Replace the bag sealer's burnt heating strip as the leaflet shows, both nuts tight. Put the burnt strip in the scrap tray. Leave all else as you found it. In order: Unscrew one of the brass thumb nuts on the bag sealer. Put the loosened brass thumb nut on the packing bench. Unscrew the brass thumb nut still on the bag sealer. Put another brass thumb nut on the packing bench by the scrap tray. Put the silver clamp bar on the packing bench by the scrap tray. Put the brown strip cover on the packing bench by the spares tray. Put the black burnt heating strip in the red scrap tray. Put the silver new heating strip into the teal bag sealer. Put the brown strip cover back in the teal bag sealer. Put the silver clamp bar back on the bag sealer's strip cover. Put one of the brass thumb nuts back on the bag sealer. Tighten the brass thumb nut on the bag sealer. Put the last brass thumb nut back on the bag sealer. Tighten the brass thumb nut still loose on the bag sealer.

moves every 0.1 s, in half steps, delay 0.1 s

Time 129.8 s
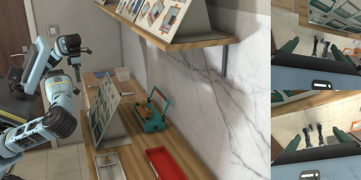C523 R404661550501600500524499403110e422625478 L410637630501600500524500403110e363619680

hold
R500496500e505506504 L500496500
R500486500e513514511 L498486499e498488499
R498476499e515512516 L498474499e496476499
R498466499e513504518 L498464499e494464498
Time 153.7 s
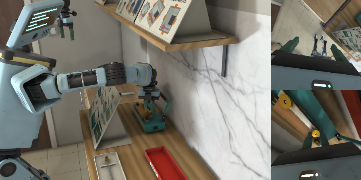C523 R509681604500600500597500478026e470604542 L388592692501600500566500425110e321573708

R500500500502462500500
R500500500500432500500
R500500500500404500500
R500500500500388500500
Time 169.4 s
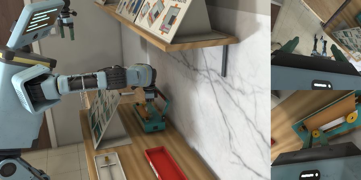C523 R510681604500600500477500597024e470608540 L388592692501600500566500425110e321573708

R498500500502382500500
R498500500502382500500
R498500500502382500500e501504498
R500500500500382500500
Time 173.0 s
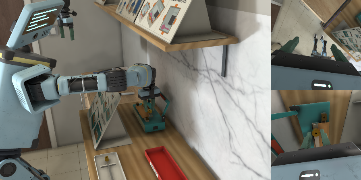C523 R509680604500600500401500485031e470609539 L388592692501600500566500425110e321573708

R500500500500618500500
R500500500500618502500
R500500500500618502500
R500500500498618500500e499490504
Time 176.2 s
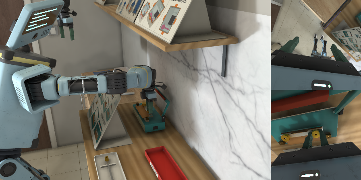C523 R509682604500600500548500412024e470612539 L388592692501600500566500425110e321573708

R500500500500428500500
R500498500500460500500
R500496500
hold
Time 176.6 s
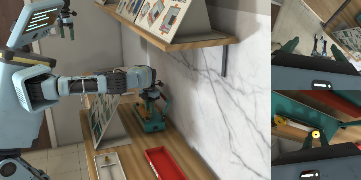C523 R509681604500600500575500433024e470612539 L388592692501600500566500425110e321573708

hold
R500498500
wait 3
R500486500
R500472498500502500500
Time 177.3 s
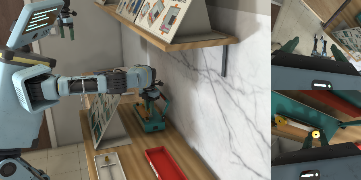C523 R509680604500600500574500433024e470612539 L388592692501600500566500425110e321573708

R501470489500514500500
R501478479500532500500
R503488462500556500500
R505496445500576500500
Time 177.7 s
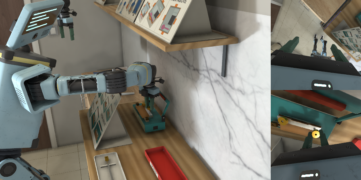C523 R510675601500600500562500421024e470610534 L388592692501600500566500425110e321573708

R506500434500588502500e491494447
R507500432500594502500e489492447
R506498434498596500500
R506500434498596500500
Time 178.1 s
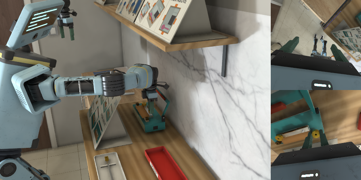C523 R511675586500600501500501400024e468609522 L388592692501600500566500425110e321573708

R506500433500598500500
R506502433500598500500
R505506439500596500500
R505512445500596502500e485502465
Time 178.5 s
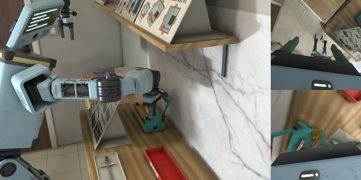C523 R512675572500600500433500426024e464611511 L388592692501600500566500425110e321573708

R505520453500596500500e486504470
R503530462498596500500e491508480
R502544475498598500500e496512491
R501552487500596500500e500514498
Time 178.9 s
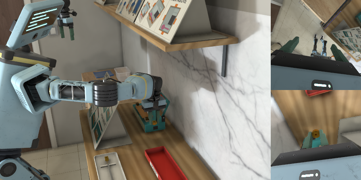C523 R513681563500600500401500489024e462612507 L388592692501600500566500425110e321573708

R501560496500592500500e501512504
R500566498500580500500e504516509
R500558502500548500500e505512513
R500550500500518500500
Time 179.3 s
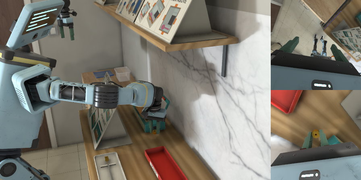C523 R513694562500600500413500550024e463616509 L388592692501600500566500425110e321573708

R500536500
R498524500
R498510500
hold
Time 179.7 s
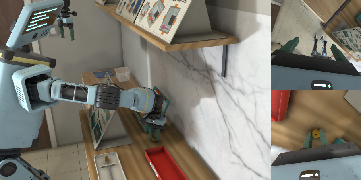C523 R513701562500600500415500553024e464617511 L388592692501600500566500425110e321573708

hold
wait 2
R500502500500500500512
hold
hold
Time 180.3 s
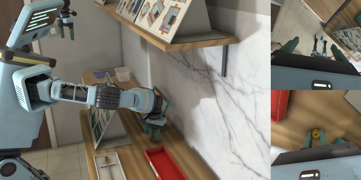C523 R513701562500600500415500553031e464617511 L388592692501600500566500425110e321573708

hold
R500490500
R500474500
R502456500
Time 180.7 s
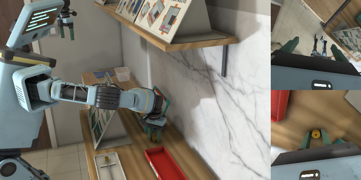C523 R513700562500600500415500553036e463616510 L388592692501600500566500425110e321573708

R502440500
R501422504500504500500
R500406508500508500500
R495410530500528500500
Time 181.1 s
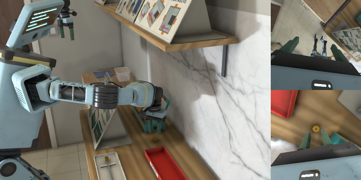C523 R513685562500600500416500555036e462613507 L388592692501600500566500425110e321573708

R491432560500560500500e514472531
R488458583499582502500e522472554
R488480592499594502500e525480566
R487496596500598500500
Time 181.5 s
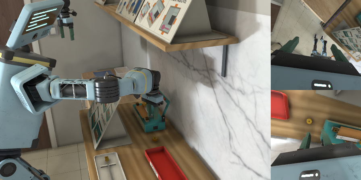C523 R511672576500600500450500587036e466607517 L388592692501600500566500425110e321573708

R485502595500598500500
R485500595500598502500
R487500594500598502500
R485500597500598500500e509486582
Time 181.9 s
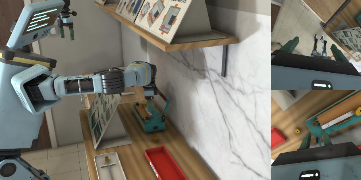C523 R508672596500600500522500598036e469606533 L388592692501600500566500425110e321573708

R487500596500598500500
R487500594500596500500
R485504588498594500500
R489500579500582500500
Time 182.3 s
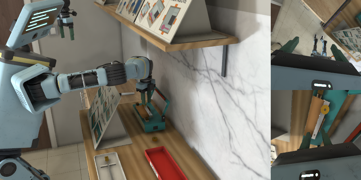C523 R505672617500600500581500559036e470605552 L388592692501600500566500425110e321573708

R491500560500562500500
R494500541500540500500
R497500528500518500500
R498500517
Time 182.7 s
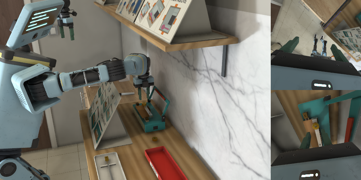C523 R503672629500600500598500521036e468606562 L388592692501600500566500425110e321573708

hold
hold
hold
hold
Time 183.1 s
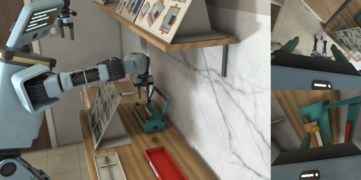C523 R503672631500600500598500521036e468606563 L388592692501600500566500425110e321573708

hold
R500508500500514500497
R500514500500528500500
R500522498500538500500
R501524498500544500500
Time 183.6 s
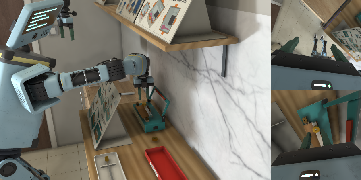C523 R503675631500600500600500503033e468607563 L388592692501600500566500425110e321573708

R500526500500532500500
R500526500500516500500
R500526500500506500500
R500522500
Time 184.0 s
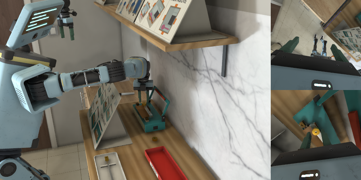C523 R503680630500600500599500487033e468609564 L388592692501600500566500425110e321573708

R500512500
R500504500500500500467
hold
hold
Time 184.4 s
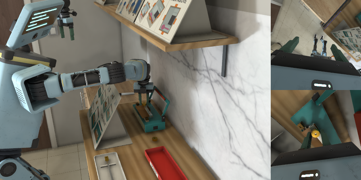C523 R503682630500600500599500487025e468610564 L388592692501600500566500425110e321573708

hold
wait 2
Re499488502
Re496474509
Re493468512
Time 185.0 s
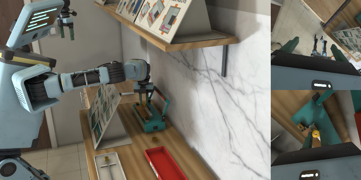C523 R503682630500600500599500487024e468608565 L388592692501600500566500425110e321573708

Re491468515
R500502500e491472515
Re490472519
Re488470518
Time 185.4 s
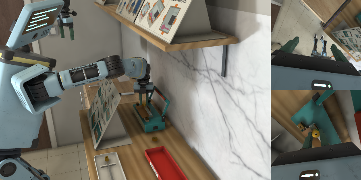C523 R503682630500600500599500487024e466601568 L388592692501600500566500425110e321573708

Re488474519
Re485472522
R500502498
hold
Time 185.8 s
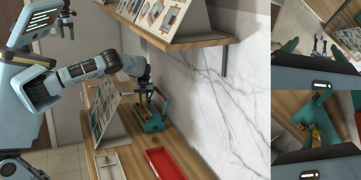C523 R503682631500600501599500487024e463596572 L388592692501600500566500425110e321573708

hold
hold
R500502500500480500500
R500502500500454500500e511522485
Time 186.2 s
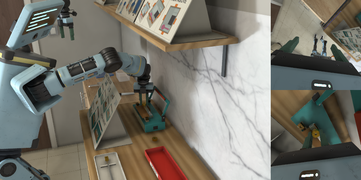C523 R503682631500600501600500493024e463596572 L388592692501600500566500425110e321573708

R498502500500420500500e520546464
R498500500500394500500e521558462
R500500500502384500500
R500500500502382500500
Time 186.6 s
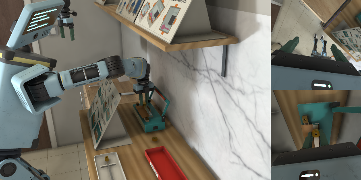C523 R503682630500600500581500559024e467605566 L388592692501600500566500425110e321573708

R500500500502382500500
R498500500502380500500
R498500500502380500500
R498500500502382500500
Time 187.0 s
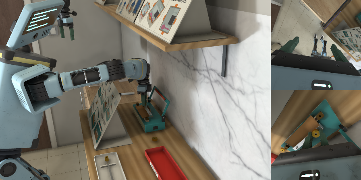C523 R503682630500600500505500600024e468608565 L388592692501600500566500425110e321573708

R498500499502382500500
R500500498502380500500
R500500498502380500500
R500500498500382500500e501506498
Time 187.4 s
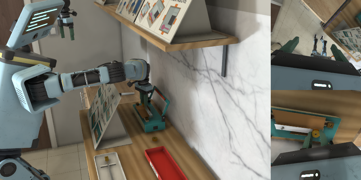C523 R503682631501600500426501567024e468610564 L388592693501600500566500425110e321573708

R500500498500382500500
R500500498500380500500
R500500498500382500500
R500500498500382500500
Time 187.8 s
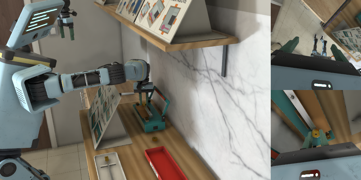C523 R503682631500600500403500474024e468612563 L388592692501600500566500425110e321573708

R500500498500382500500e500500498
R500500498500382500500
R500500498502382500500
R501500498502382500500
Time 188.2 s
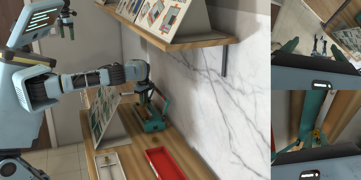C523 R503682631500600500460500409024e468612563 L388592692501600500566500425110e321573708

R502498500500382500500
R502498500502382500500
R502498500502382500500e500498498
R502498500502388500500
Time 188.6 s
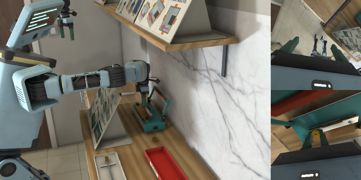C523 R503682630500600500545500411024e468614563 L388592692501600500566500425110e321573708

R500498500502410500500
R500498500502438500500
R500500500502468500500
hold
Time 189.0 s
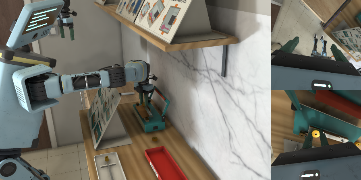C523 R503682630500600500575500434024e468614563 L388592692501600500566500425110e321573708

R500500500500498500500
hold
hold
R500500500500500500510
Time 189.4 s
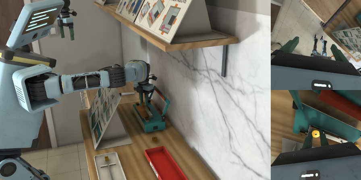C523 R503682630500600500576500435024e468614563 L388592692501600500566500425110e321573708

R500500500500500500507
hold
hold
R500498500500504500500
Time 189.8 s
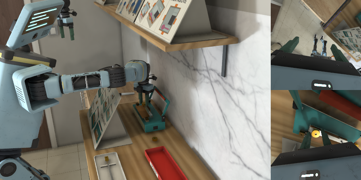C523 R503682630500600500576500435031e468614563 L388592692501600500566500425110e321573708

R500492500500522500500
R500488500500546500500
R500492500500578500500
R500498500498604500500
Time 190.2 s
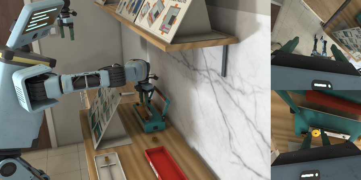C523 R503680630500600500549500413031e468613562 L388592692501600500566500425110e321573708

R500500500498614500500
R500500500500618500500e500490502
R500500500500618500500
R500498500500618500500
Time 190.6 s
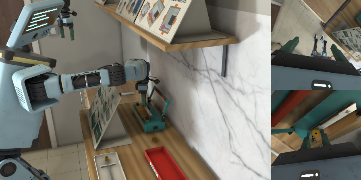C523 R503680630500600500465500406031e468612563 L388592692501600500566500425110e321573708

R500498500500618500500
R500500500500618500500
R500502500500618500500e499490502
R500500500500618500500
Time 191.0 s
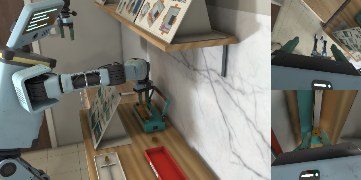C523 R503680630500600500402500478031e468611563 L388592692501600500566500425110e321573708

R500498500500618500500
R500502500500618500500
R500500500500618500500
R500500500500618500500e499490504
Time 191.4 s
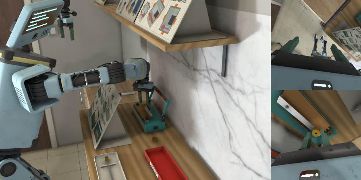C523 R503680630500600500422500562031e468610563 L388592692501600500566500425110e321573708

R500500500500618500500
R500500500500618502500
R500500500500618502500
R500500500498618500500
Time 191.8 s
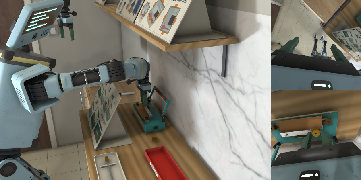C523 R503680630500600501499499600031e468608564 L388592692501600500566500425110e321573708

R500500500498618500500e498488507
R500500500500618500500
R500500500500618500500
R500500500500618500500
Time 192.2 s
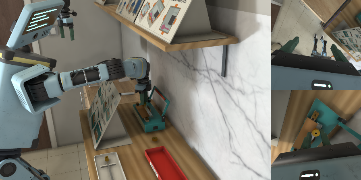C523 R503680630500600500577499564031e467606565 L388592692501600500566500425110e321573708

R500500500498618500500
R500500500499614502500e494484510
R500506500500590500500
R500510500500562500500
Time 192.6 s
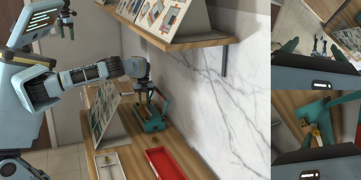C523 R503680630501600500600499501031e467603566 L388592692501600500566500425110e321573708

R500510498500532500500
R500504500500510500469
hold
hold
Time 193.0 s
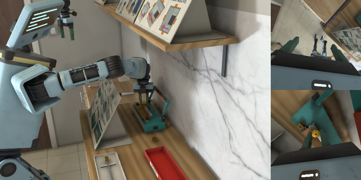C523 R503682630500600500599500486026e467604567 L388592692501600500566500425110e321573708

hold
R500500500500496500500
R500500500500478500500
R500500500500456500500
R500500500500422500500
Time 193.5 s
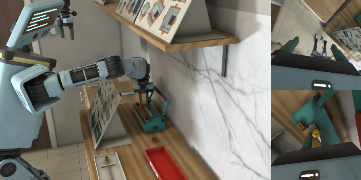C523 R503682630500600500600500498025e467604566 L388592692501600500566500425110e321573708

R500500500500396500500
R500500500502384500500
R498500500502382500500
R498498500500382500500
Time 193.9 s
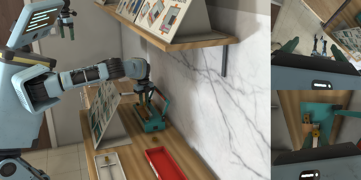C523 R503682630500600500573500568025e468607565 L388592692501600500566500425110e321573708

R498498500500382500500
R498498500500382500500
R498498500500382500500e500502498
R498498499502382500500
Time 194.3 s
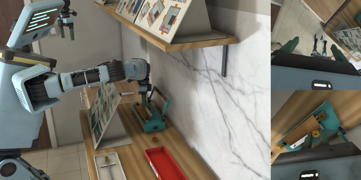C523 R503682631500600500494500600025e468609565 L388592692501600500566500425110e321573708

R498498499502382500500
R498498499500382500500
R500498498500382500500
R500498500500380500500
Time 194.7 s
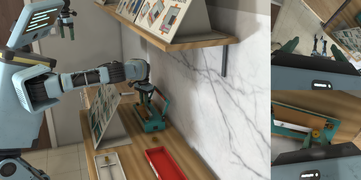C523 R503682630500600500419500558025e468611564 L388592692501600500566500425110e321573708

R500498500500382500500e500502500
R500498500500382500500
R500498500502382500500
R500498500502382500500
